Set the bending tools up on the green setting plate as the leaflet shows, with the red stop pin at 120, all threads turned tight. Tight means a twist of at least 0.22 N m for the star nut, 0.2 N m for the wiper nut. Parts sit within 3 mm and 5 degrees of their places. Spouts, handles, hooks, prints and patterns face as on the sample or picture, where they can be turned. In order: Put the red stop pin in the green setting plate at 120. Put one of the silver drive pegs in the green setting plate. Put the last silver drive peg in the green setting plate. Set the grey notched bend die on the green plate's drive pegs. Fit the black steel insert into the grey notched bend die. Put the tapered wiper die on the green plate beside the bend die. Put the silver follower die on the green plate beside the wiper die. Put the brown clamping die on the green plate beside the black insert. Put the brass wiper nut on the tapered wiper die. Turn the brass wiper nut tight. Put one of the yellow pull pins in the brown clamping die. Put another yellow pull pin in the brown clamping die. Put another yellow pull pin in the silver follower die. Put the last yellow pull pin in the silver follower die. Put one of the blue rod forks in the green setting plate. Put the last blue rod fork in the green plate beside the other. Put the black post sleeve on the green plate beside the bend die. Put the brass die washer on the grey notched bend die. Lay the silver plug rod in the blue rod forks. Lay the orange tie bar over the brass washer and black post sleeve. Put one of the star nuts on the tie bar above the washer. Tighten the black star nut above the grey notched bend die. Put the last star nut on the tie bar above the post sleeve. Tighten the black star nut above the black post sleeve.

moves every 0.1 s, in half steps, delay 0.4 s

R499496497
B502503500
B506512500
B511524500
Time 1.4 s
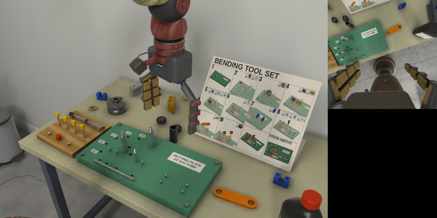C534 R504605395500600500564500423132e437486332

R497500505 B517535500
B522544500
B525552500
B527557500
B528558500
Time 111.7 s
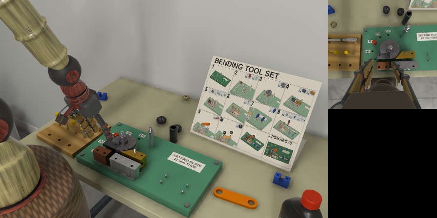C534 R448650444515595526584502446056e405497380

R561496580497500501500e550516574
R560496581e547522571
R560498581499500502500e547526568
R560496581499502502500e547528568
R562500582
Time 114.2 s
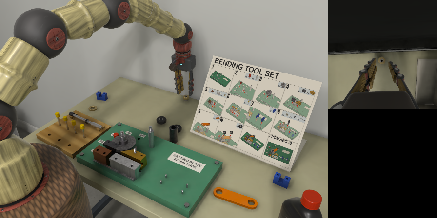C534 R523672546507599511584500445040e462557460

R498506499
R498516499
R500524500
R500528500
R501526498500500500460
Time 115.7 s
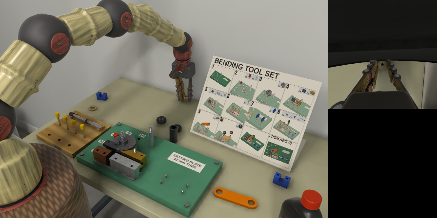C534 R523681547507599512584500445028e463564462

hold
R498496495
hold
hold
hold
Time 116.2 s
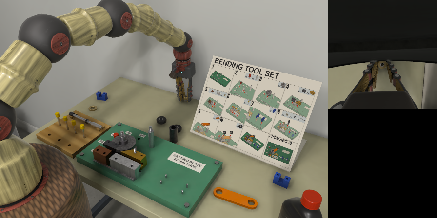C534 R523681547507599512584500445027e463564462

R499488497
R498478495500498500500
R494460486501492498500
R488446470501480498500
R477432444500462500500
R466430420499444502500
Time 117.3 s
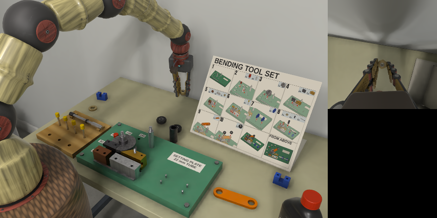C534 R518667536505599514595499469027e460545454

R453446394496424503500
R454462392496422503500
R455478393497422501500
R454490390499424502500
R454494392499424502500
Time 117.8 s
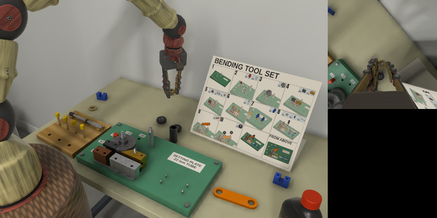C534 R506650508496599514593498536027e452521434

R454496390497422501500
R454496390497422501500
R453496392497422501500
R453500392497424501500
R455506393500426500500
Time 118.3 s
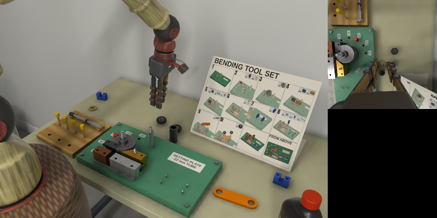C534 R493645480488599508548499588027e445509419

R457518398499428502500
R466536416497440501500
R477548439497458501500
R487542467498476499500
R494528486
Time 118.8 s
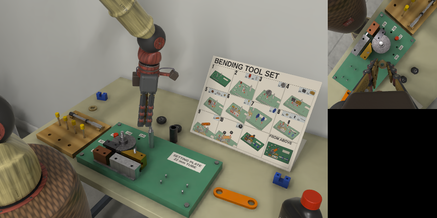C534 R480647450487599498474499597027e434502404

R496512494
R497502496500500500500
hold
hold
hold
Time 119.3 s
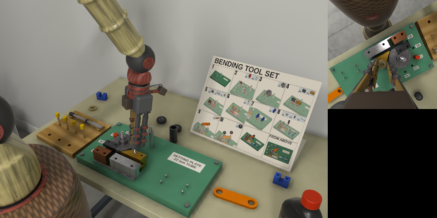C534 R475657439488599493449500586027e436504405

hold
R499500497
R499502497
R499504497
R501502498
R499504497
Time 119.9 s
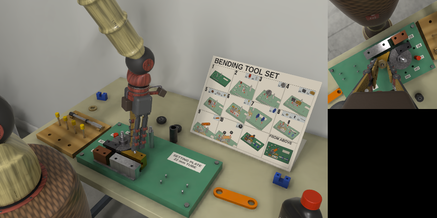C534 R475657439488599493449500586027e436504405

R499504497
R499506497
R499506497
R499506497
R499506497
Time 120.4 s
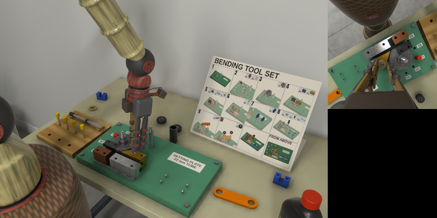C534 R475659439488599492449500586027e437506406

R499504497
R499504497
hold
hold
R499500497500500500510
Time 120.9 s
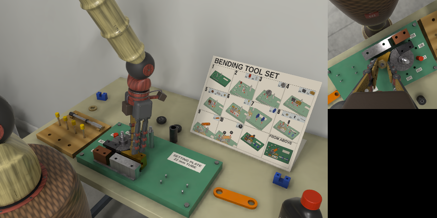C534 R475661439488599493449500586027e438507407

R499498497
hold
hold
hold
hold
R499496497501500498500
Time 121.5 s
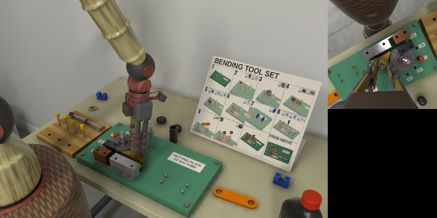C534 R475662439488599492449500586027e439507407

R497496496505500494500
R496494496507500490500
R495494493509500487500
R496494496507500486500
R496496496505500489500
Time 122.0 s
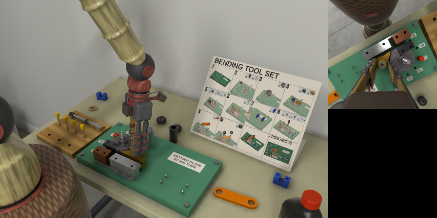C534 R475662439489599493449501586037e438507407

R497496496504500493500
hold
hold
hold
R499496497502500501463
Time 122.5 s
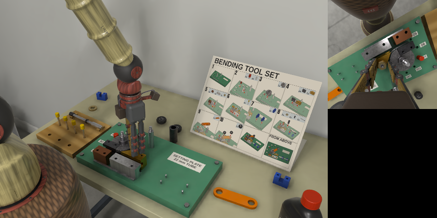C534 R474661438499600499449501586037e432504403

hold
hold
hold
hold
hold
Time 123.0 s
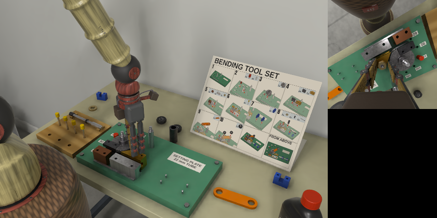C534 R474661438500600500449500586037e432504402

hold
hold
hold
hold
hold
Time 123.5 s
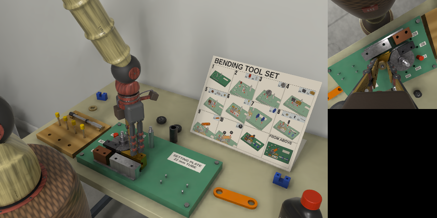C534 R474661438500600500449500586027e432504402

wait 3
R501500498
hold
hold
R501500498500530500500
R501500498500562500500
R501500498500590500500
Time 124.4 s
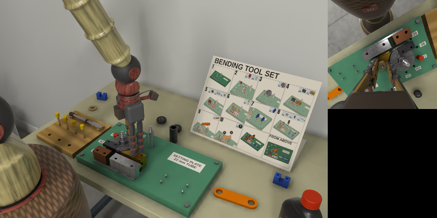C534 R474661438500600500449500586027e432504402

R501500498500606500500
R501500498500612500500
R501500498500614500500
R501500498500614500500
R501500498500616500500
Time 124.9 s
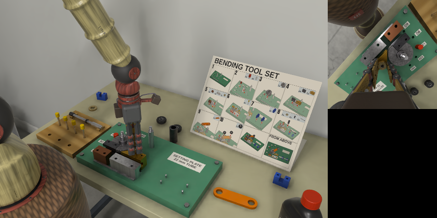C534 R474661438500600500485500599027e432504402

R501500498500616500500
R501500498500614500500
R501500498500614500500
R499500497500616500500
R499500497500616500500
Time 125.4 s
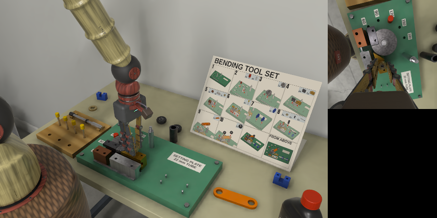C534 R474661438500600500577500563027e432504402

R499500497500614500500
R499500497500614500500
R499500497500614500500
R499500497500616500500
R498500499500616500500
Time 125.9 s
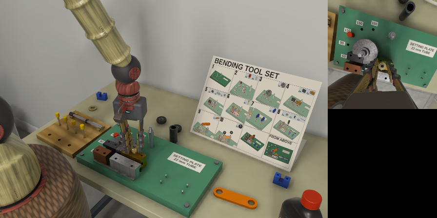C534 R474661438500600500594500465027e432504403

R498500499500614500500
R498500499500614500500
R498500499500616500500
R500500500500616500500
R500500500500614500500
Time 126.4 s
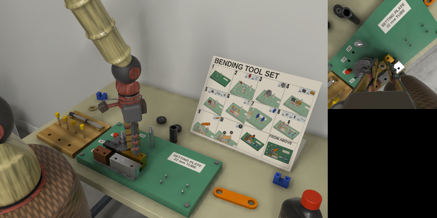C534 R474661438500600500517500401027e433504403

R500500500500614500500
R500500500500616500500
R500500500500616500500
R500500500500614500500
R500500500500612500500
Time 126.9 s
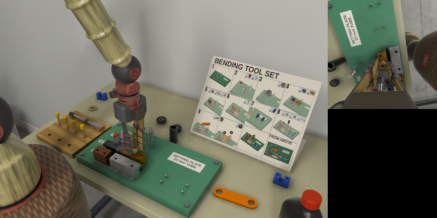C534 R474661438500600500424500435027e433504403

R500500500500598500500
R500500500500580500500
R500500500500546500500
R501500498500518500500
hold
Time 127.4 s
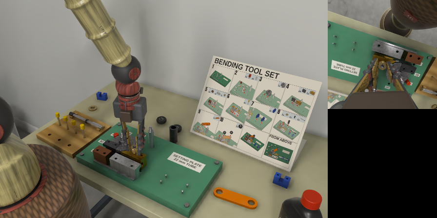C534 R474661438500600500405500532027e433503403

hold
R501500498500500500510
R501500498500500500509
hold
hold
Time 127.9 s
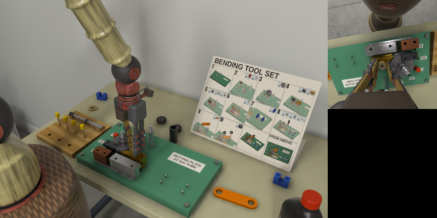C534 R474661438500600500424500565027e433503403

hold
hold
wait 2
R499496497500494500500
R499496497500470500500
R499498497500440500500
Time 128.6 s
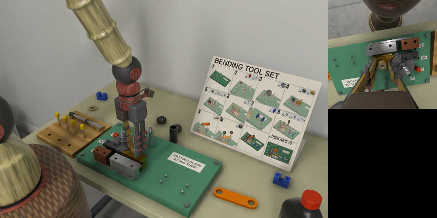C534 R474662438500600500424500565036e433504403

R499498497500412500500
R499498497500394500500
R499496497500388500500
R499496497500386500500
R501498498500386500500
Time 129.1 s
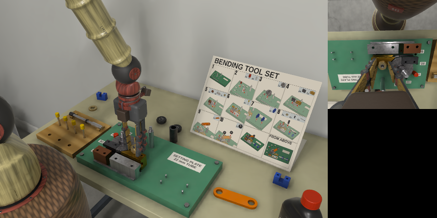C534 R474662438500600500412500547036e433503403

R501498498499386502500
R499498497499386502500
R499496497502388501500
R499498497502388501500
R500496496500386500500
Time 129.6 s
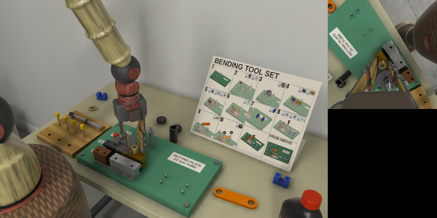C534 R474662438501600500413501450036e433503404

R499498497500386500500
R501498498500386500500
R501498498500386500500
R501496498500388500500
R499496497500388500500
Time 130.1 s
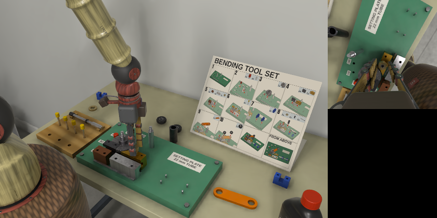C534 R474662438500600500499500400036e434503404

R499496497500386500500
R501498498500386500500
R501498498500386500500
R501498498500386500500
R499496497500386500500
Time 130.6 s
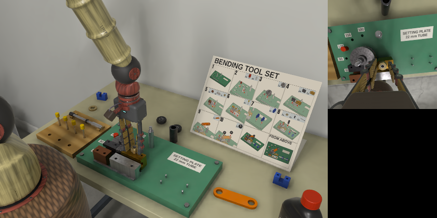C534 R474662438501600500586499448036e434503404

R499496497500388500500
R499496497500388500500e502504501
R499498497499386502500
R499498497499386502500
R499498497500386500500
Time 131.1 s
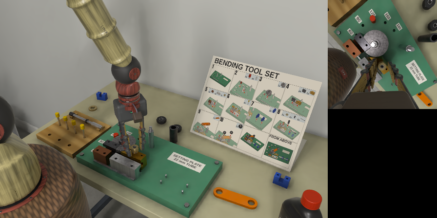C534 R474662439501600500588500548036e434503404

R500498496500390500500
R500496496502402501500
R499496497502420501500
R499498497500454500500
R499498497500484500500
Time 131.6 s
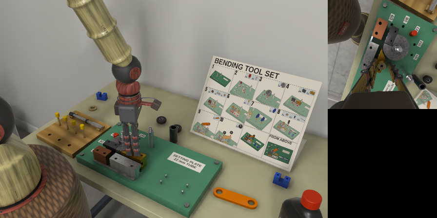C534 R474662439500600499503501600036e434503404

hold
R499498497500500500464
hold
hold
hold
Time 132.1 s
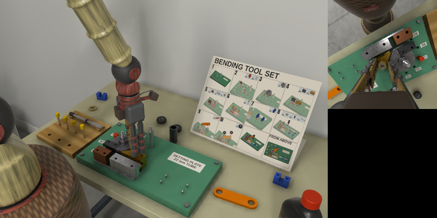C534 R474662438500600500448500585036e434503404

hold
hold
hold
hold
hold
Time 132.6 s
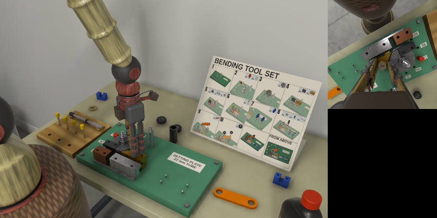C534 R474662438500600499447501585031e434503404

hold
hold
hold
R499496497500530500500
R499496497500564500500
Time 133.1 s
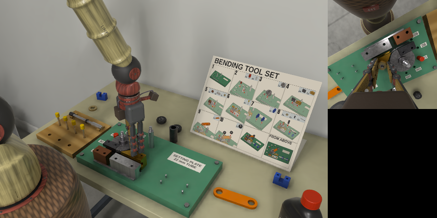C534 R474662438500600499447501585026e434503404

R499496497500590500500
R499496497501604498500
R499496497501612498500
R499496497500614500500
R499496497500614500500
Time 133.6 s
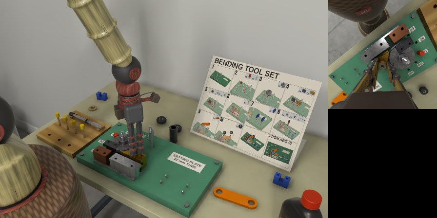C534 R474662438500600500468500595026e434503404

R499496497500614500500
R499498497500614500500
R499498497500614500500
R498498499500612500500
R498498499500614500500
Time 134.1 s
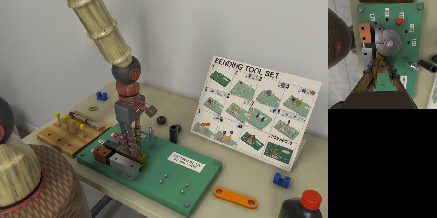C534 R474662438500600500570500571026e434503404

R498498499501614498500
R498498499501614498500
R500498500500614500500
R500498500500614500500
R500498500501612498500
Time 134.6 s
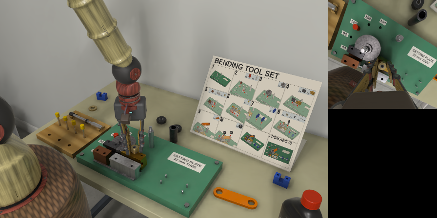C534 R474662438500600500599500486026e435503405

R500498500501612498500
R500498500501614498500
R500498500500614500500
R500498500500614500500
R500498500500614500500
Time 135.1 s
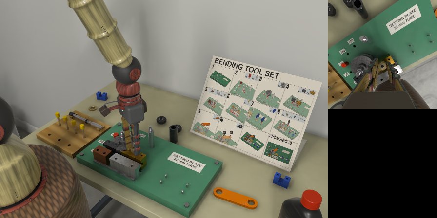C534 R474662438500600500529500404026e435503405

R500498500500614500500
R501498498498614499500
R501498498498614499500
R501498498500614500500
R501500498501614498500
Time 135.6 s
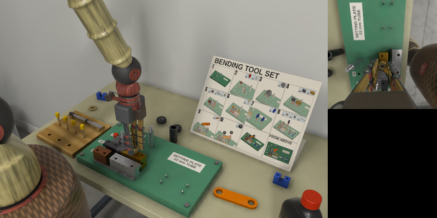C534 R474662438500600500439500420026e435503405

R501500498501610498500
R501500498500598500500
R501500498500578500500
R501500498500546500500
hold
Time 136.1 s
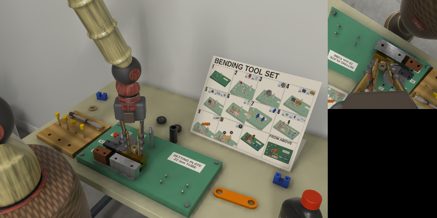C534 R474662438500600500403500522026e435503405

hold
hold
R501498498501500498510
R501498498501500498509
hold
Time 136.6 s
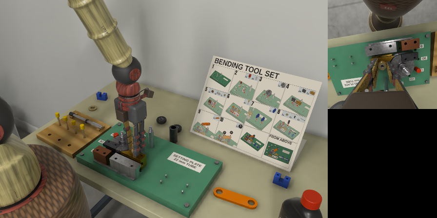C534 R474662438500600500423500564026e435503405

R501498498500498500500
hold
R499498497
hold
hold
R499498497500484500500
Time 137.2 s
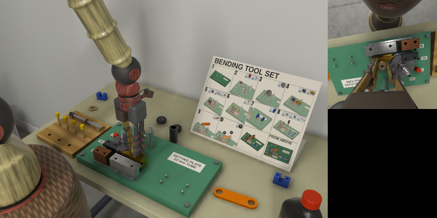C534 R474662438500600500423500564028e435503405

R499498497500454500500
R501498498500424500500
R501496498500402500500
R499496497500392500500
R500496496500388500500
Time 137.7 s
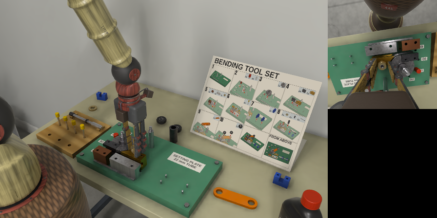C534 R474662438500600500421500561035e435503405

R500498496502386501500
R499498497501386503500
R499498497499386502500
R501496498500386500500
R499498497500386500500
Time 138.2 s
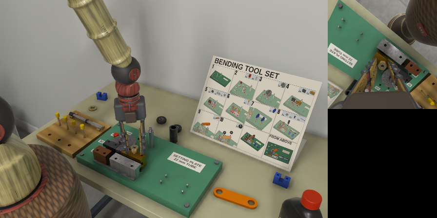C534 R474662438501600500402501479035e435503405

R499498497500388500500
R499498497500388500500
R499496497500386500500
R499496497500386500500
R501498498500386500500
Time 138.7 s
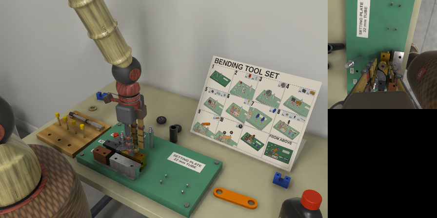C534 R474662438500600500470500405035e435503405

R502498496499386502500
R500498496499386502500
R499496497502388501500
R499496497502388501500
R499496497500386500500
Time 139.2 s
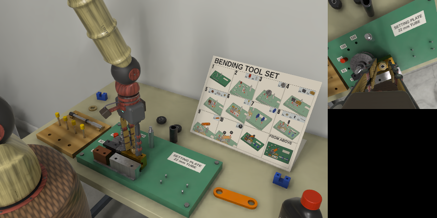C534 R474662439501600500567499425035e435502405

R499498497500386500500
R501498498500386500500
R501498498500386500500
R499498497500386500500
R499496497500388500500
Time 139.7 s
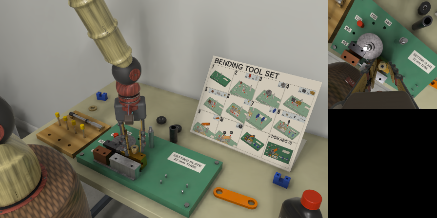C534 R474662438500600500595500530035e436502406

R499496497502388501500
R499496497502386501500
R499498497500394500500
R499498497500410500500
R499498497500438500500
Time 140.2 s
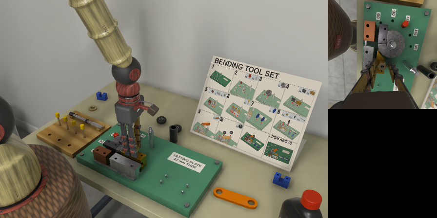C534 R474662439500600499523500597035e436502406

R499498497500470500500
hold
hold
R501496498500502500465
hold
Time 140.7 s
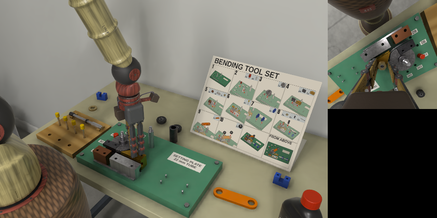C534 R474663438500600500450500587035e436502406

hold
hold
hold
hold
hold
